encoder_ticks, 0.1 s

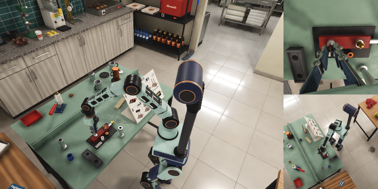R joints -18 36 -7 93 5 51 -165, 548 120 97, 0 0 -100, -10 -100 0, 16. Torso joints 370. Base. Camera -18 810 1199, 21 -72 -66, -96 -30 1
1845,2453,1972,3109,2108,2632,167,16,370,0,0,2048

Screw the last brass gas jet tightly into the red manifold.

1845,2452,1972,3117,2108,2620,167,0,370,0,0,2048
